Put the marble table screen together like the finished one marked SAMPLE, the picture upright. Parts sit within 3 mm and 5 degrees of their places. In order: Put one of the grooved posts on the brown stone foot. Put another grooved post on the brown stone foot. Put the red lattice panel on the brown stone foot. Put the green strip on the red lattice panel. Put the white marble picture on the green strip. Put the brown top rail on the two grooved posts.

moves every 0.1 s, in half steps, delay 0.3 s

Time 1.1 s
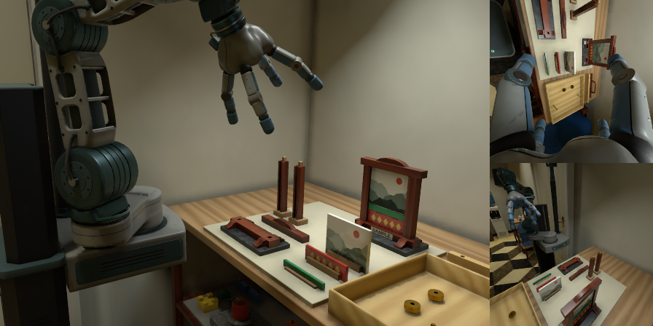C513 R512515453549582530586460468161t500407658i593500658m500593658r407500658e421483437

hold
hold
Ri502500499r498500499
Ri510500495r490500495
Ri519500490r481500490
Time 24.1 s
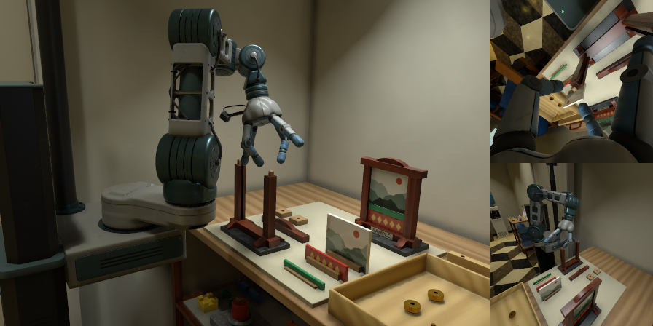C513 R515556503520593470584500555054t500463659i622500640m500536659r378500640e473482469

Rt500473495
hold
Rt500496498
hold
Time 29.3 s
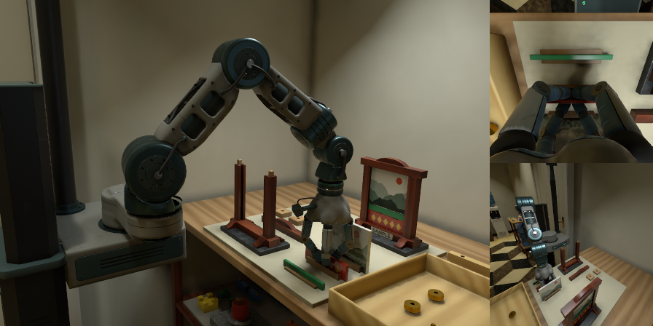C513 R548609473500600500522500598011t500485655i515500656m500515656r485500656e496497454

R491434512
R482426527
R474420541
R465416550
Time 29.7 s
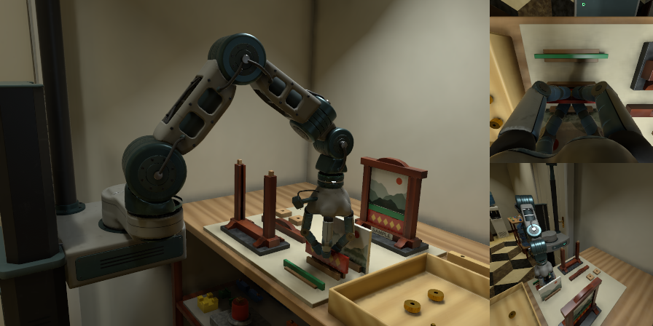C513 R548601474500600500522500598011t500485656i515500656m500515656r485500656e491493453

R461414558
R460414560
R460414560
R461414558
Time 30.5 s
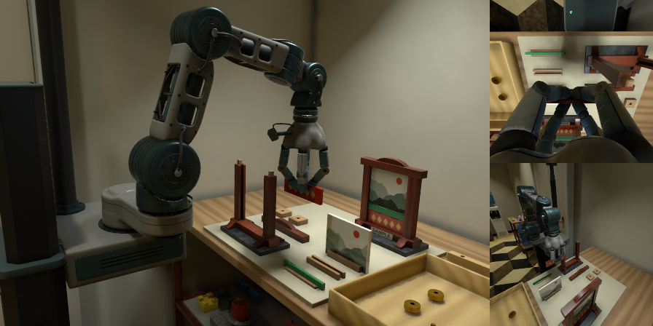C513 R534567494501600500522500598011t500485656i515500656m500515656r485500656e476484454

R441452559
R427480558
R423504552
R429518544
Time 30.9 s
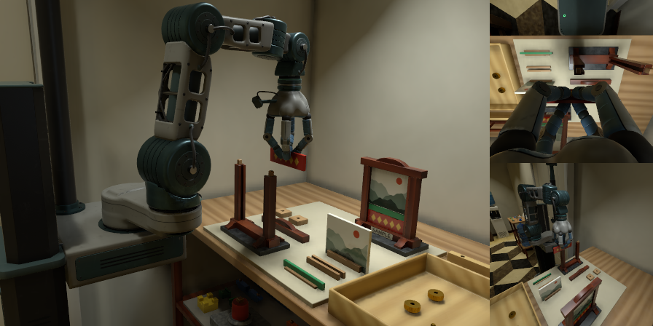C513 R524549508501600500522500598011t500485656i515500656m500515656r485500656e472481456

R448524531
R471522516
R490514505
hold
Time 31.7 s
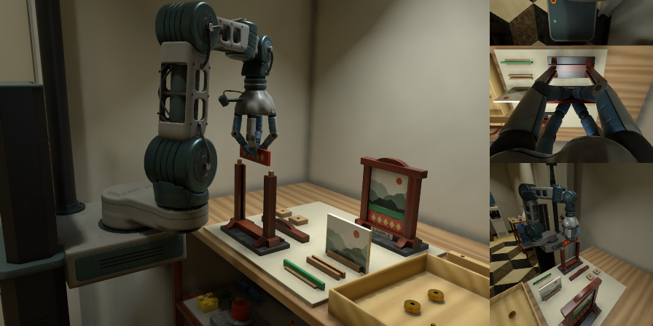C513 R506553519500600500522500598011t500485656i515500656m500515656r485500656e470481457

R500508498502500500500
R502508498
R500510498
R500510500i480499489r520499489
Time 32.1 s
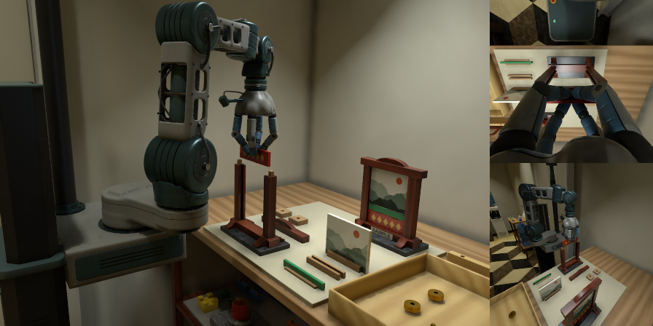C513 R506553519500600500522500598011t500485656i515500656m500515656r485500656e470481457

R500512500500500498500i480499489r520499489e494506504
R500512500i480499488r520499488
R498510500
R502510502i480499488r520499488
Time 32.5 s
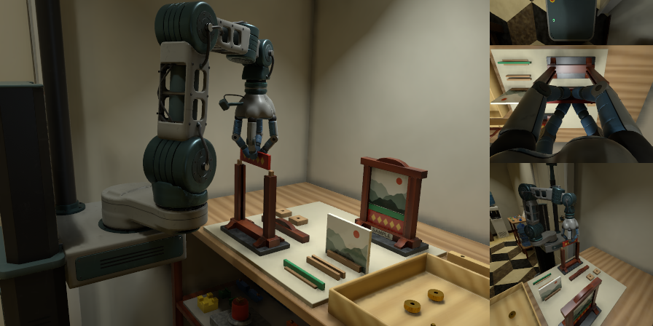C513 R506555519500600501522499598011t500485656i515500656m500515656r485500656e470481456

R502512500i480499488r520499488
R498512498i480499488r520499488
R498512500i480499488r520499488
R500510502i480499488r520499488
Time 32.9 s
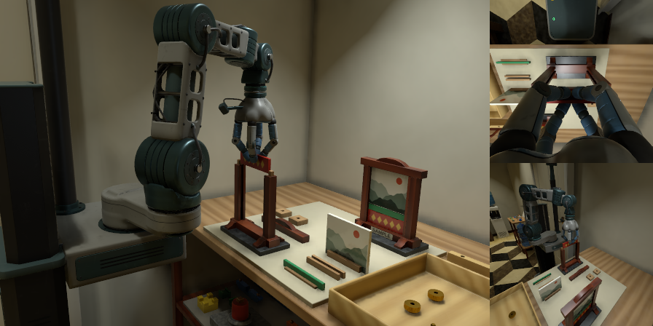C513 R506558519501600501522499598011t500485656i515500656m500515656r485500656e469482457

R500508500i480499488r520499488
Ri480499488r520499488
Ri480499488r520499488
Ri480498488r520498488
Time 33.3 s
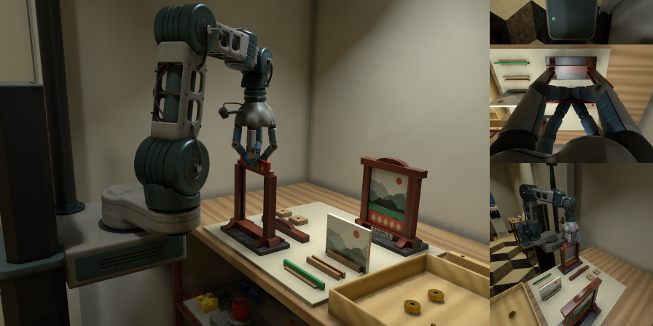C513 R506560519501600501522499598011t500485656i515500656m500515656r485500656e469482457

Rt500512493i480498488r520498488
R500504500i480498488r520498488
R500512500i480498488r520498488
R500528500i480498489r520498489
R500546500i480498489r520498489
R500558500i480498488r520498488
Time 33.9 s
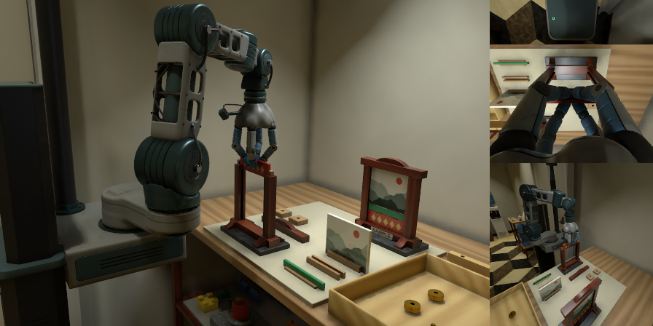C513 R506561519501600501522499598011t500485655i515500656m500515656r485500656e469482457

R500562500i480498488r520498488
R500564500i480498488r520498488
R500564500i480498488r520498488
R500564498i480498488r520498488
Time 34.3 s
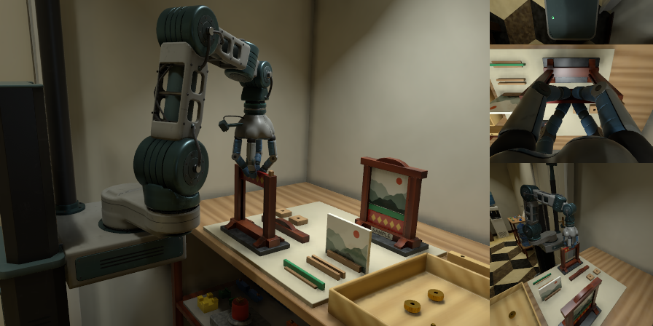C513 R506570519501600501522499598011t500485655i515500656m500515656r485500656e470483459

R500564500i480498488r520498488
R502564500i480498488r520498488
R500562500i480498488r520498488
R500554500i480498488r520498488
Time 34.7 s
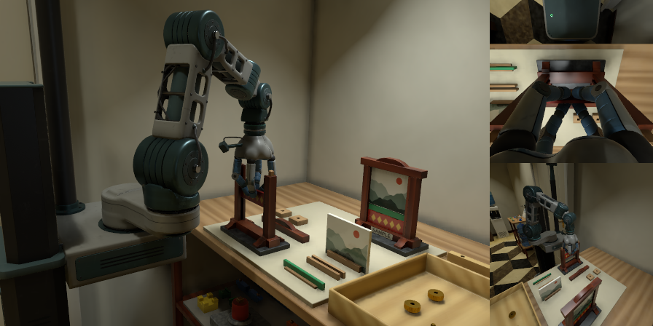C513 R506586519501600501522499598011t500485655i515500656m500515656r485500656e474485465

R500542500t500512494i480498488r520498488
R500528500i480498488r520498488
R500514500i480498488r520498488
R500506500i480498488r520498488e496508500
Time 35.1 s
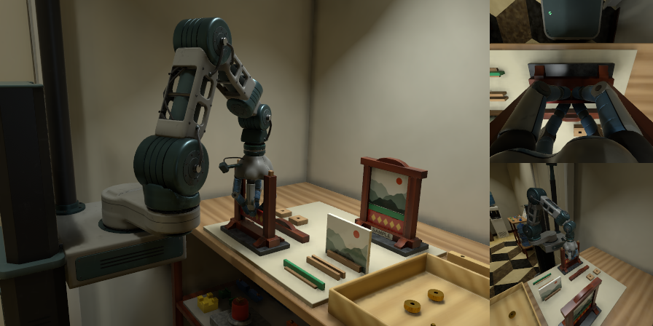C513 R506597519501600501522499598011t500485655i515500656m500515656r485500656e477487470

Ri480498488r520498488
Ri480498488r520498488
Ri480498488r520498488
Ri480498488r520498488
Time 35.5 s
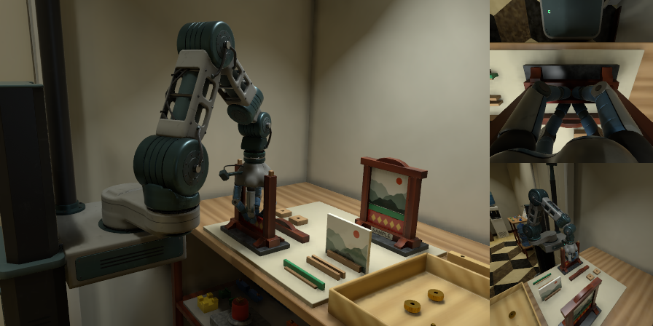C513 R506601519501600501522499598011t500485656i515500656m500515656r485500656e477489472

Ri480498488r520498488
Ri480498488r520498488
Rt500509495i486498492m500486492r514498492
R500502500t500502499i496499498m500496498r504499498
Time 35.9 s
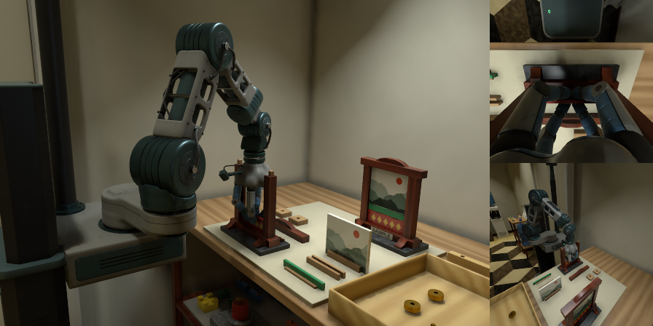C513 R506601519501600501522499598014t500484656i516500656m500516656r484500656e477489471

Rt500499500i501500500m500501500r499500500
Rt500497500i503500500m500503500r497500500
R500500500t500495500i506500500m500505500r494500500
R500492500t500490501i511500501m500510501r489500501
R500478500t500489501i511500501m500511501r489500501
R500454500t500494501i506500501m500507501r494500501
R500430500
R500410500
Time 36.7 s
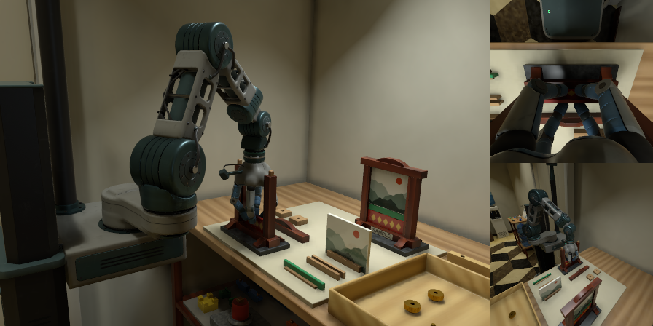C513 R506599519501600501522499598032t500474657i526500657m500525657r475500657e477488470

R500400500
R500398500
R502398500498500502500
R504402494
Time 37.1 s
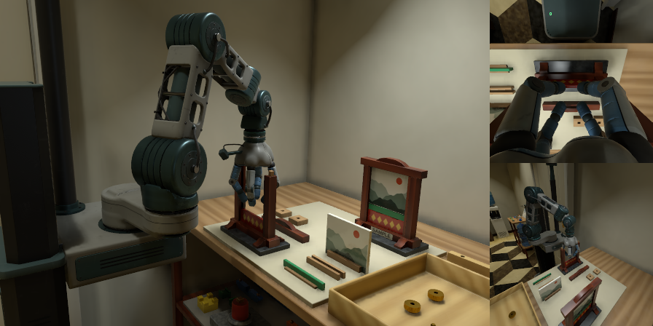C513 R506581519501600502522498597037t500472657i528500658m500528657r473500657e472484463

R507412486
R518436463
R529462442
R539482422
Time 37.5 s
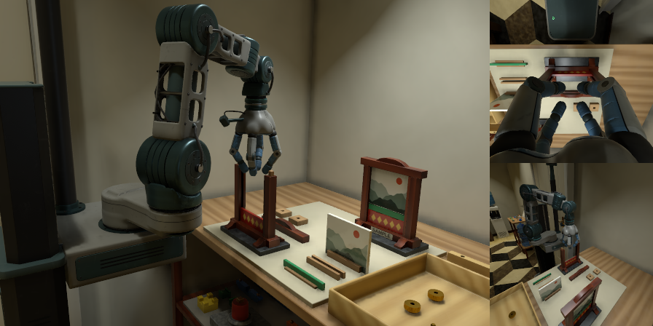C513 R507561518501600501522499597037t500472657i528500658m500528657r473500657e469482456

R543496410
R545506408
R545514410498500500500
R543528414
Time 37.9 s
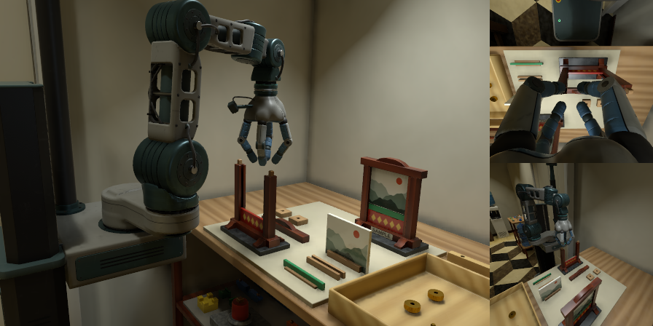C513 R514556502500600501522499597037t500472657i528500658m500528657r473500657e466481449

R541542416
R541550420
R539554422
R538552426
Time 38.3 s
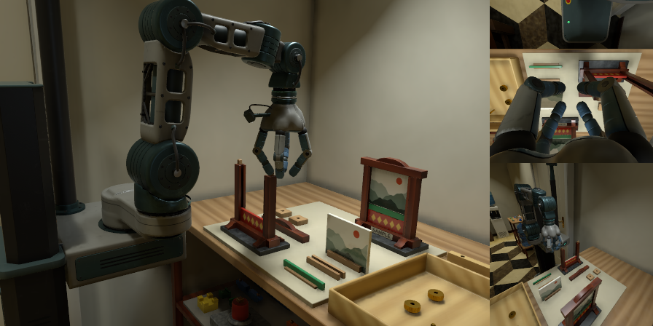C513 R522560486500600501522499598037t500472657i528500658m500528657r473500657e464481446

R534548432
R525536451e518510493
R514522471e510510493
R505508488
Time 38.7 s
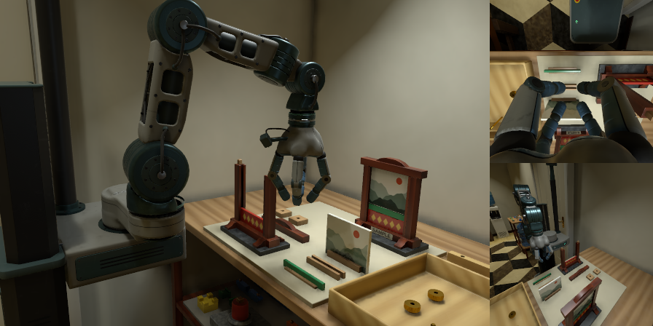C513 R532572468500600501522499598037t500472657i528500658m500528657r473500657e468482444

hold
hold
R500500500
R500502500t500504500i495500500m500496500r505500500
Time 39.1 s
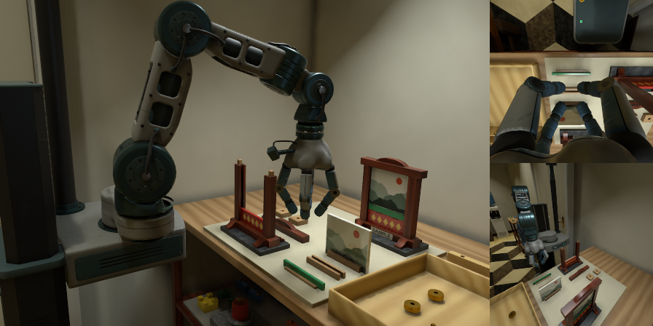C513 R534575464500600500522500598037t500472657i528500658m500528657r473500657e469483443

R500514500
R500532500t500504500i495500500m500496500r505500500
R500558500t500499500i499500499m500499500r501500499
R498580500t500504499i492500497m500493498r507500497
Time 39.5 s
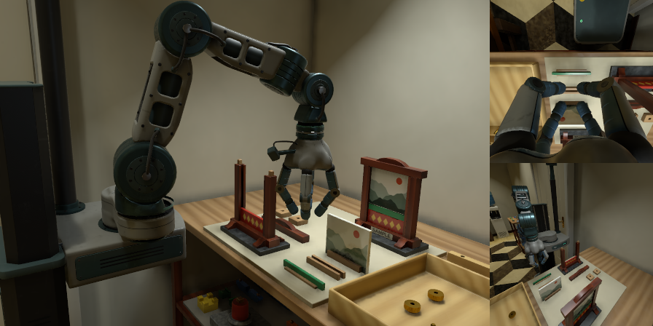C513 R534575464500600500522500598033t500474657i526500658m500526657r475500658e469483444

R500590500t500501500i499500500m500499500r501500500
R500590500t500506498i491500497m500492497r509500497
R500586500t500510495i484500492m500485492r516500492
R498578500t500502499i497500499m500497499r503500499
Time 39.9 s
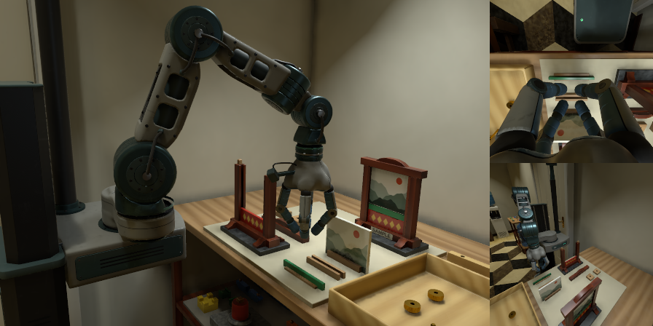C513 R534592464500600500522500598024t500478657i519500656m500521656r480500656e477486446

R500564500t500504499i494500498m500494498r505500498
R500548500t500494504i511500505m500509505r489500505e526526507
R500528500
R500516500i512500506
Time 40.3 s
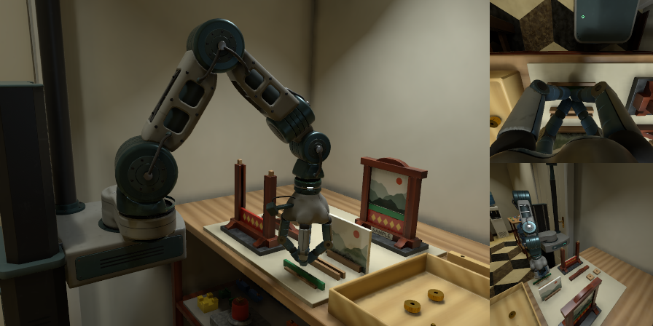C513 R533607464500600500522500598012t500483654i512500653m500514653r488500653e484490448

R500516500i514500507
Ri517500508
R502514500498500500500i519500509
Ri521500510
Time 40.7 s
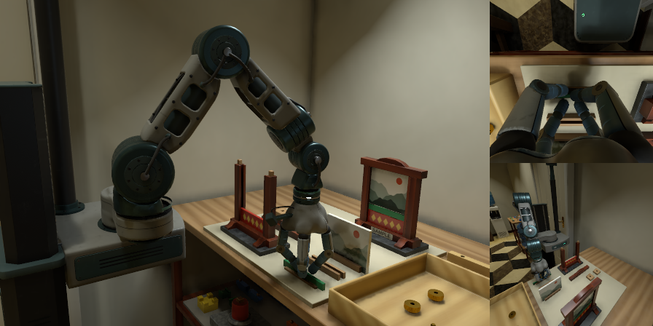C513 R533611464500600501522499598024t500479657i510500651m500521657r479500657e487493449

R500514500i523500511
Rt500498500i527500511m500501500r498500500
R498510500i529500512
R498506500i531500512m500501500
R496498502i532500512
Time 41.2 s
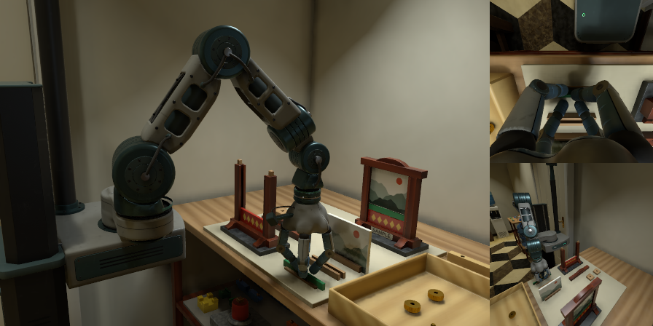C513 R534611464500600500522500598024t500479657i512500652m500522657r479500657e487493449

R496494504i532500510
R500484500i497500499
R500486498i483500495
R500492500i481500494
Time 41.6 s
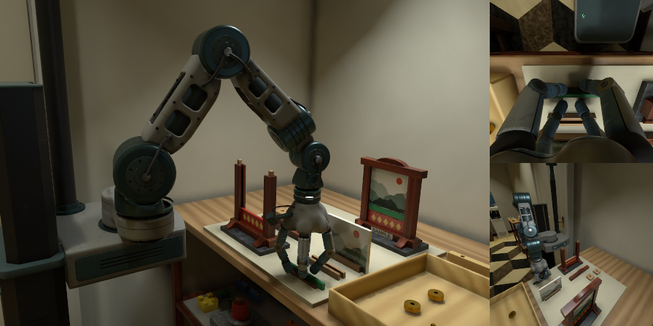C513 R534610464500600500522500598027t500477658i542500664m500523658r477500657e486492449

hold
hold
hold
R500502500
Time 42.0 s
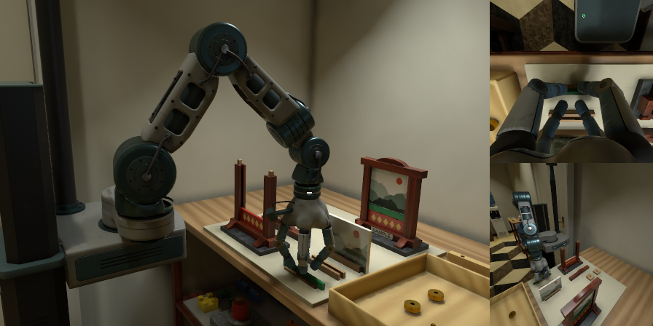C513 R534608464500600500522500598027t500477658i525500658m500523658r477500657e485491449

R500506500
R500508500
R500510500
R500512500
R500514500
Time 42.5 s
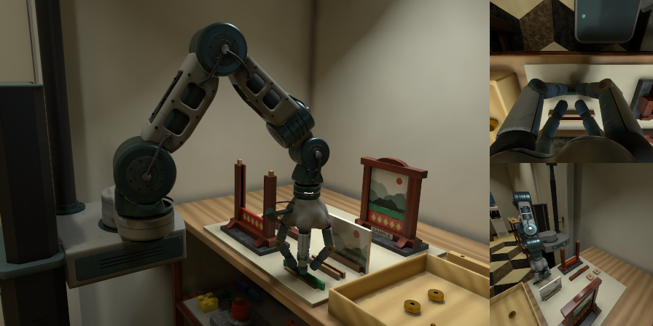C513 R533609464500600500522500598027t500477658i524500658m500523658r477500657e486492449

R500512500
R500510500
R500506500
R500504500
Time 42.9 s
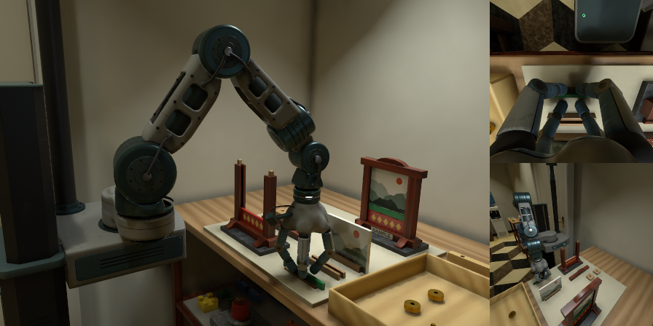C513 R534611464500600500522500598027t500477658i524500658m500523658r477500657e487493449

hold
hold
hold
R500502500t500502499i496500498m500497498r503500499
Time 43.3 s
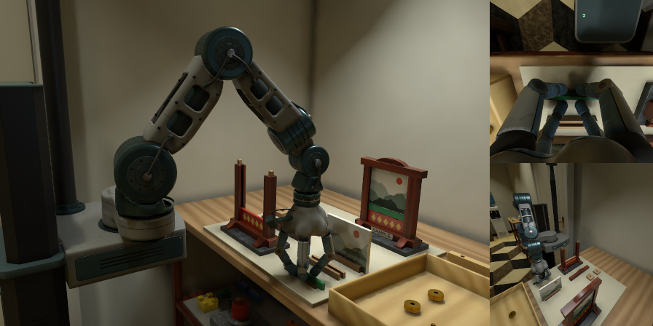C513 R533612464500600500522500598027t500477658i524500658m500523658r477500657e488493449

R500504500t500506498i490500496m500491496r508500497
Rt500503499i496500499m500496499r503500499
Rt500507497i489500496m500489496r510500496
Rt500512494i482500491m500482491r517500491
Ri481500490m500481490r518500491
Ri481500491m500481491
R500500500
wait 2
R500498500
hold
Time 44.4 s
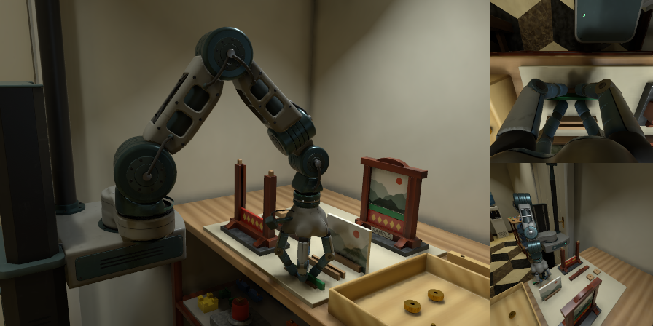C513 R533613464500600500522500598026t500477657i523500658m500522657r477500657e488493449

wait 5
Rt500511495i483500492m500483492r516500493
Rt500506497i490500495m500491495r509500496
R500496500t500500499i499500499m500499499r501500500
R500494500t500498500i502500500m500503500r498500500
R500492500i503500500r497500500
Rt500498501
Ri501500500
hold
hold
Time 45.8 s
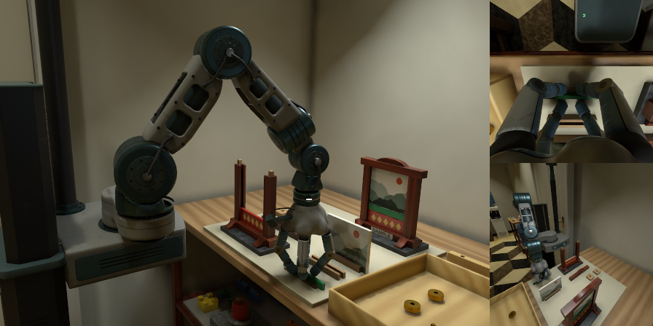C513 R534612464500600500522500598030t500476657i525500657m500525657r476500657e487493449

Rt500505500i495500500m500495500r504500500
hold
Rm500496500r504500500
Rt500504498i495500498m500495498r504500498
Rt500500499i499500500m500499500r501500500
R500504500t500499500
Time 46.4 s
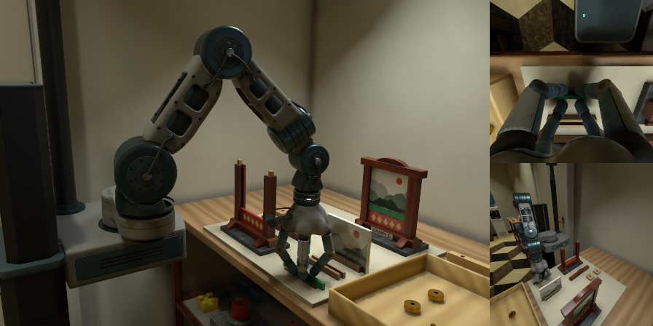C513 R533612464500600500522500598021t500480657i520500657m500520657r479500657e487493449

R500506500r500500501
R500506500
Rm500501500
hold
Ri501500501m500501501
hold
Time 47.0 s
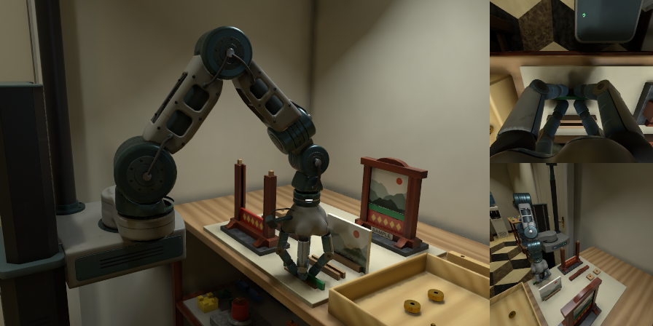C513 R534612464500600500522500598022t500479657i520500657m500520657r479500657e488493449

Rt500500501
Rt500504500i496500500m500496500r504500500
Rt500505500m500495500
R500504500t500505500i495500500r505500500
Rt500501499i497500499m500497499r503500499
Rt500505497i490500495m500490495r509500495
Rt500510494i484500491m500484491r515500491
Rt500511494i483500490m500483490r516500491
Ri484500491m500484491
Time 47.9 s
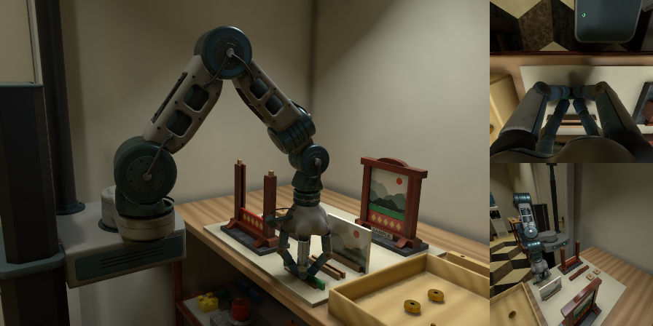C513 R534612464500600500522500598016t500483658i517500658m500518658r482500658e488493449

R500502500t500509495r514500492
R500496500
R500488500
R498470502
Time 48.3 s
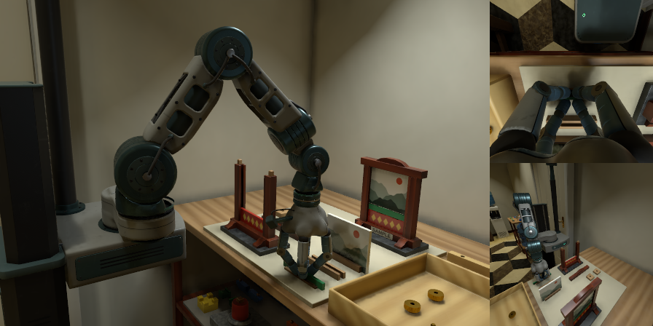C513 R533612464500600500522500598012t500484656i515500656m500515656r485500656e488493449

R492450506
R483432515
R470422526
R460416534
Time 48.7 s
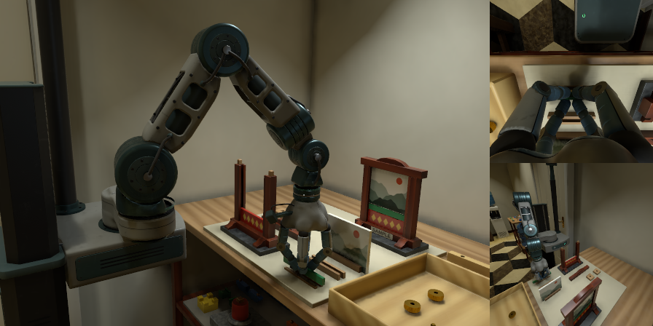C513 R533608464500600500522500598012t500484656i515500656m500515656r485500656e486492449

R452414539
R450412541
R449412543
R449412543
